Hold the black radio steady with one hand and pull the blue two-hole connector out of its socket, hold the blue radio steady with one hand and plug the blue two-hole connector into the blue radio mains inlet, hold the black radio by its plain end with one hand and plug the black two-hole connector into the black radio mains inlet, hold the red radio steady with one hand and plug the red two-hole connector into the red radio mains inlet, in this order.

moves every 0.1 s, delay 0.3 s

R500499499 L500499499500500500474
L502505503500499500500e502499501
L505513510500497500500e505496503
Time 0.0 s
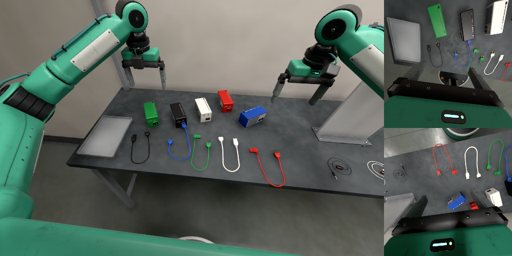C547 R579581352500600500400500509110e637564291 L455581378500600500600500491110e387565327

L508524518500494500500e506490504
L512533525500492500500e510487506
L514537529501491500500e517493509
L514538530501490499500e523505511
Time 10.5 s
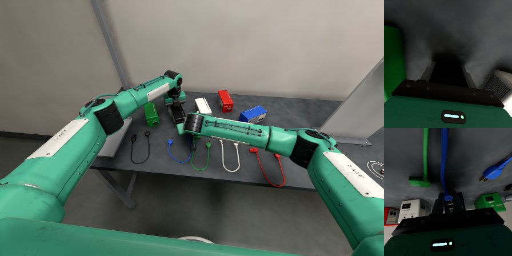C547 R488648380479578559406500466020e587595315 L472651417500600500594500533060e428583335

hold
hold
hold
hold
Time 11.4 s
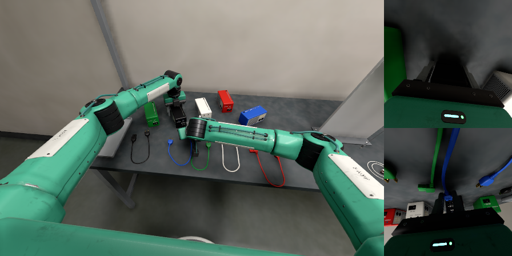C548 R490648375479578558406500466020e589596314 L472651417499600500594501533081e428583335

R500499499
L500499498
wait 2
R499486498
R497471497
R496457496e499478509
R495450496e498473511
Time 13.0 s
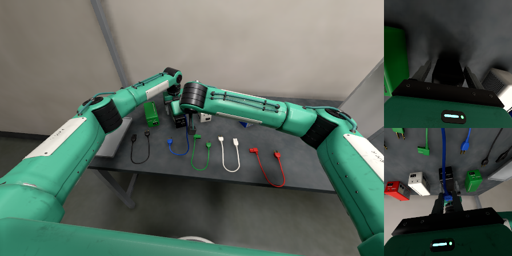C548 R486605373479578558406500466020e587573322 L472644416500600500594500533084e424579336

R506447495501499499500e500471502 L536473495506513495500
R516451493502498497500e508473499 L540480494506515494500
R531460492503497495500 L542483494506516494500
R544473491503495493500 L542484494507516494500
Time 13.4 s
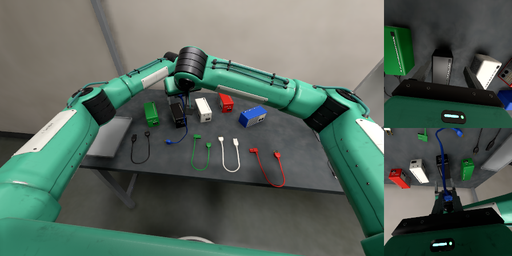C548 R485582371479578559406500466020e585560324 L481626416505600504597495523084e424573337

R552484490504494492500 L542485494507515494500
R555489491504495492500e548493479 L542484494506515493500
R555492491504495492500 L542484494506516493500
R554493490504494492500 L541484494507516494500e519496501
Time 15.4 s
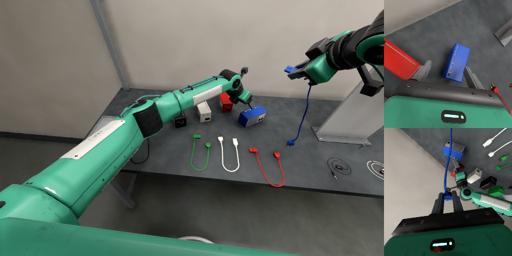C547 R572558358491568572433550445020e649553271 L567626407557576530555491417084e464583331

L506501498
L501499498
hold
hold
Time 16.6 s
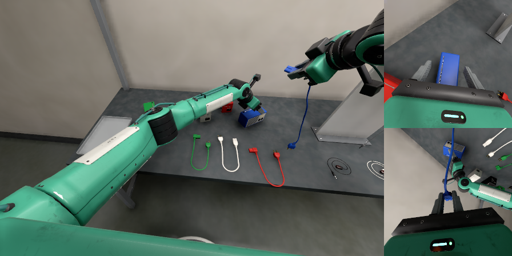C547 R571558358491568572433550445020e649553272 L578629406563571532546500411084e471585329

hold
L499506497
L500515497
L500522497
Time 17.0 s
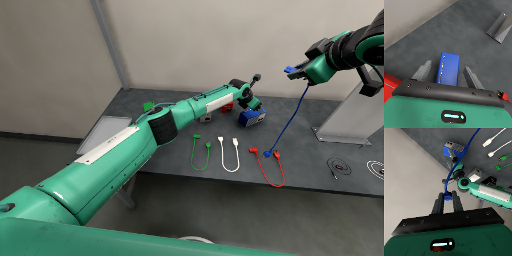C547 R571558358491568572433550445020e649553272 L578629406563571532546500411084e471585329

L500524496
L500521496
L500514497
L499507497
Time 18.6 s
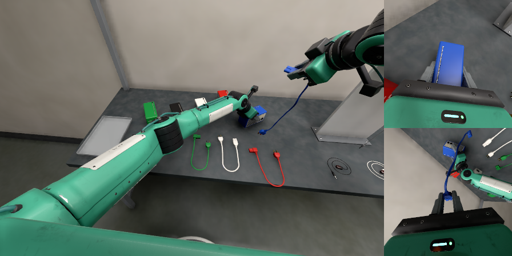C547 R571558358491568572433550445020e649553272 L579643405563571532546500411060e475591325

hold
hold
hold
hold
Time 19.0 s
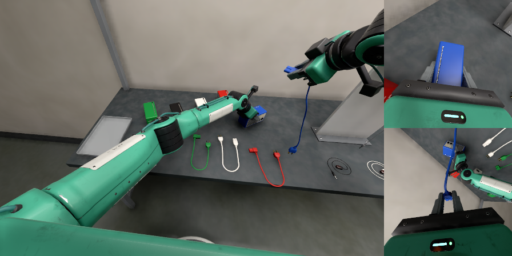C547 R571558358491568572433550445020e649553272 L579643405563571532546500411060e475591325

hold
hold
hold
hold
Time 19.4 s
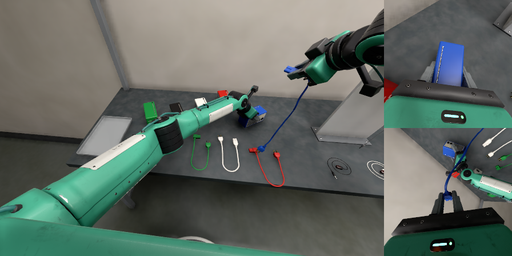C547 R571558358491568572433550445020e649553272 L579643405563571532546500411060e475591325

hold
hold
hold
hold
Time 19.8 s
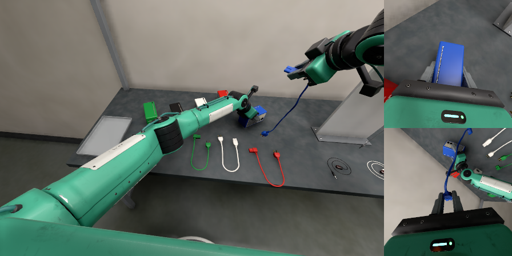C547 R571558358491568572433550445020e649553272 L579643405563571532546500411060e475591325

hold
hold
hold
hold
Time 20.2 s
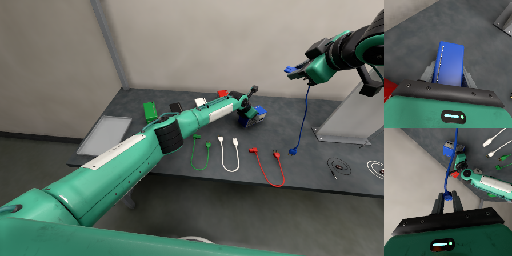C547 R571558358491568572433550445020e649553272 L579643405563571532546500411060e475591325

hold
hold
hold
hold
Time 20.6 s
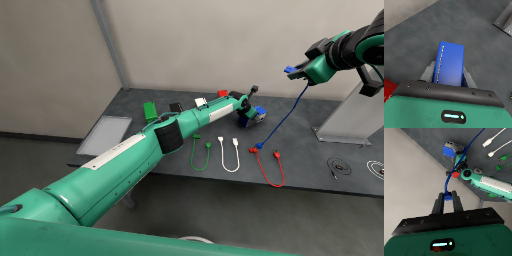C547 R571558358491568572433550445020e649553272 L579643405563571532546500411060e475591325

hold
hold
hold
hold
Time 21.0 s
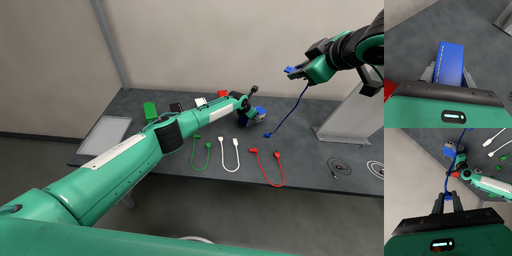C547 R571558358491568572433550445020e649553272 L579643405563571532546500411060e475591325

hold
hold
hold
hold
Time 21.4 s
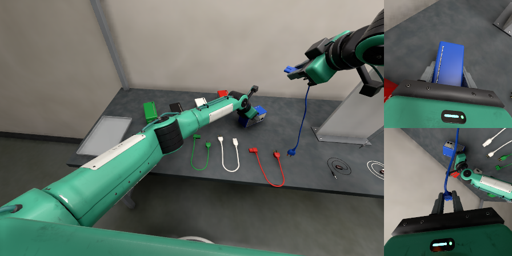C547 R571558358491568572433550445020e649553272 L579643405563571532546500411060e475591325

R506498500499498501500 L498484498
R514496501496495503500 L498469498e493486509
R523494501493492505500 L498454498
R528494502492490506500 L496447496500502499500
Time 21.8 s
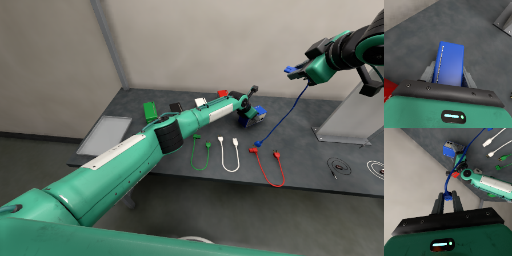C547 R571558358491568572433550444020e650553271 L579643405563571532546500411060e475590325

R531494503491489507500 L491444494500505499500
R531493503490488507500 L487445490500509500500
R524495505490488507500 L482447487500513500500e478480512
R515497506490488507500 L478449484500516500500
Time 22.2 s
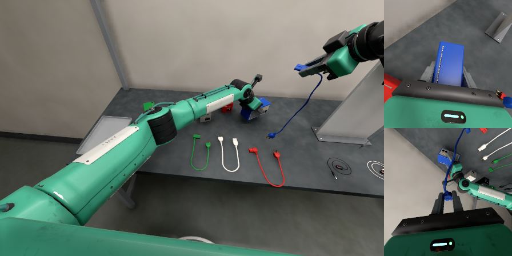C547 R582556359477574563438538432020e653554263 L578623404563571531544500410060e467582331

R503500508490488507500 L475450482500518499500
R493501510490488507500 L476450481500518499500
R483504512491489507500 L475450481500518500500
R478505511492490506500 L475450481500518500500
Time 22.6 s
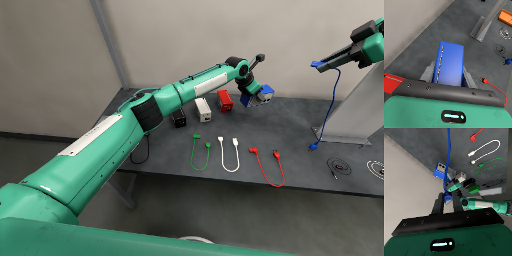C547 R592555362458579545448520417020e652555266 L570602398568571518526500403060e455575336

R480504508494492504500e486500524 L475450481500518500500e491478504
R484502505496495503500e489499517 L475449481500518500500e493475503
R491500502498498502500 L475449481500518499500e497475503
L477450481500518499500
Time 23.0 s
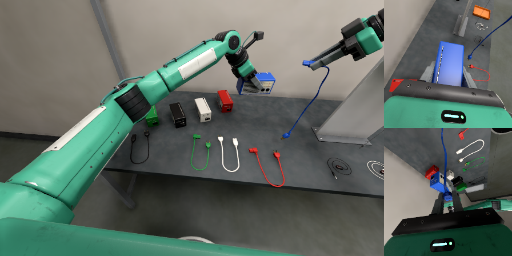C548 R585557367445579526462504408020e646555277 L561581390570571500500500400060e448567338

R498499499 L487455479500516500500
L501464478500513500500
L512478482500508500500
L516490488
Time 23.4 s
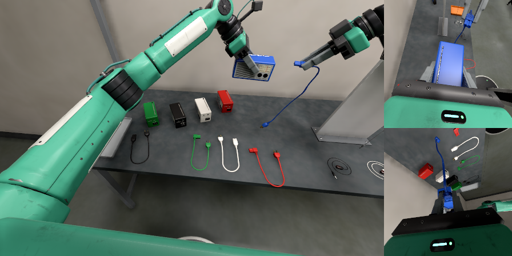C548 R583558369442578522464500407020e645556279 L552561383568571482474500403060e448557338

R499499499 L511497493500501499500
R498499499500499500500 L503498496
hold
L498498499
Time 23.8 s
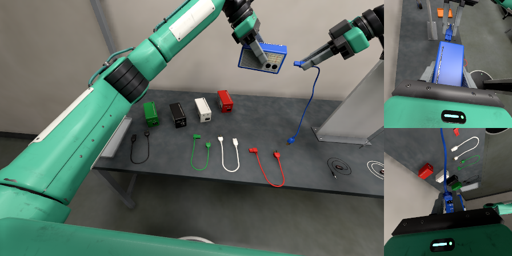C547 R583558369442578522464500407020e645556279 L557553376566571475465500406060e454553338

L499498499
hold
hold
hold
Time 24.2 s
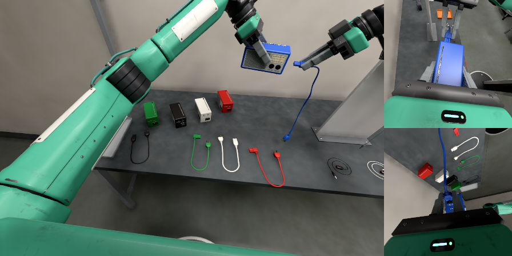C548 R582558369442578522465500406020e645556279 L558553376566571475465500406060e454554337

hold
hold
hold
hold
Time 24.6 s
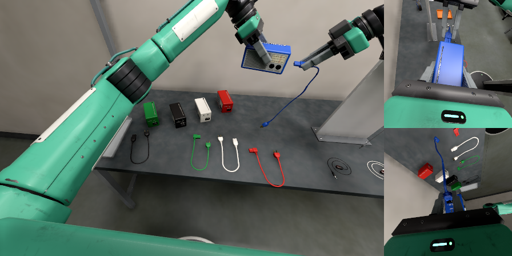C548 R583558369442578522465500406020e645556279 L558553376566571475465500406060e454554337

hold
hold
hold
hold
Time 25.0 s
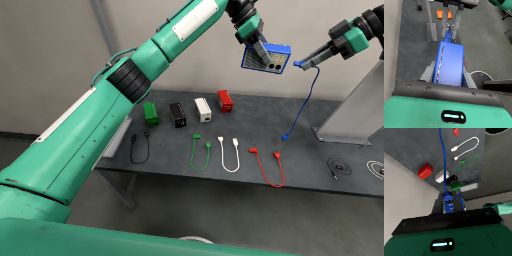C548 R583558369442578522465500406020e645556279 L558553376566571475465500406060e454554337

hold
hold
hold
hold
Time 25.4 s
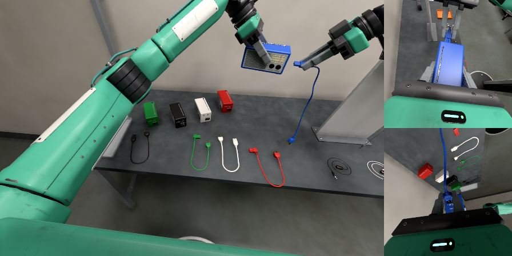C548 R583558369442578522465500406020e645556279 L558553376566571475465500406060e454554337

hold
hold
hold
hold
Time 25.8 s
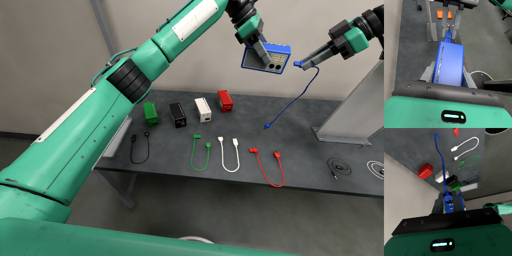C548 R583558369442578522465500406020e645556279 L558553376566571475465500406060e454554337

R495499500
R491499501500501500500
R489500501
R490500501
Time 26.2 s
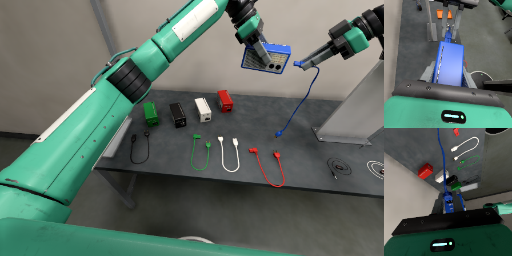C548 R583558369442578522465500406020e645556279 L558553376566571475465500406060e454554337

R492499501
R493498501
R493498501500500499500
R492499501
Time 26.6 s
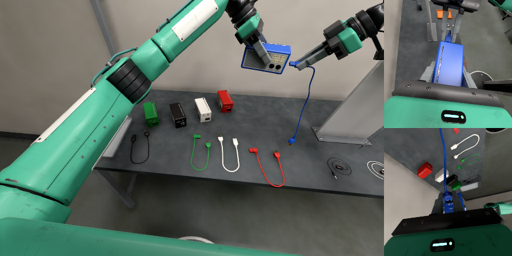C548 R579558370442578522464500407020e644556281 L558553376566571475465500406060e454554337

R492499501
R493498501
R495498500 L499498498
hold
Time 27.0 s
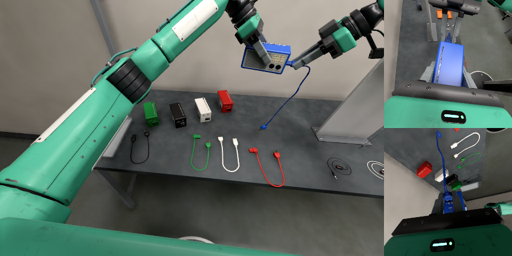C548 R576558371443579522464500407020e643556283 L558553376566571475465500406060e454554337

hold
hold
hold
R494498500
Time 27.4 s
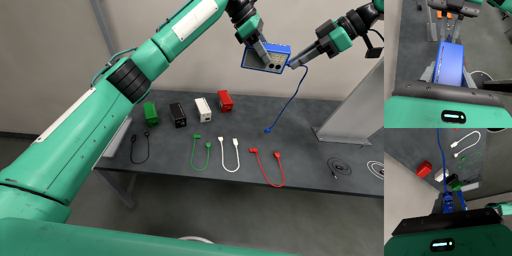C548 R575558371443579522464500407020e642556283 L557553376566571475465500406060e454553337

R491498502
R488498502
R488498502
R488498502
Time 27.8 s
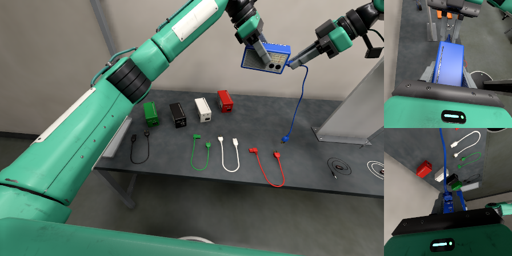C548 R574558371443579522464500407020e641555284 L557553376566571475465500406060e454553337

R487498502
hold
hold
R496498498
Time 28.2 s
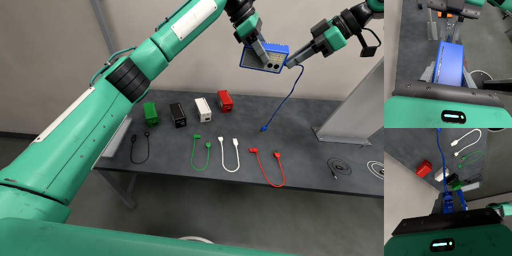C548 R572558373444580522464500407020e640555286 L556553377565572476465500406060e453553338

R500498496
R503498495
R504498495
R503499497e501499498
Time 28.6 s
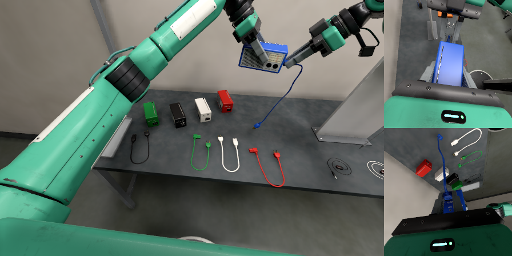C548 R573558372444580522464500407020e641556285 L556553377566571476465500406060e454553337

R501499498
R501498498
hold
hold
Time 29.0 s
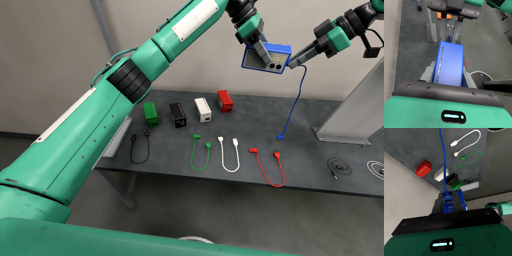C548 R574558371442579522465500407020e642555284 L558553376566570475465500406060e454553337

R500498498
hold
hold
R496498500
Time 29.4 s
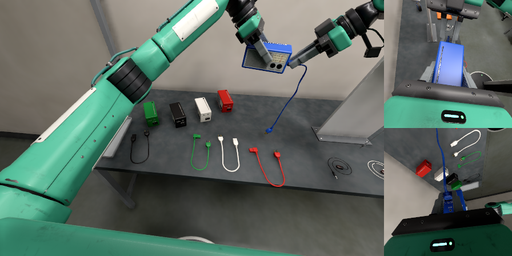C548 R574558371442579522465500407020e642555284 L558553376567570475464500407060e454553337

R492498501
R489498502
R487498503
R485498503
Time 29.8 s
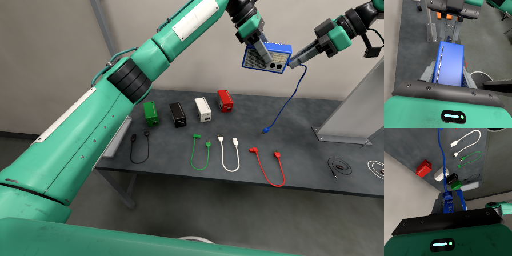C548 R574558372443579522464500407020e642555284 L558553376566570475465500406060e454553337

R485498503
R486498502
R489498500
R495499497
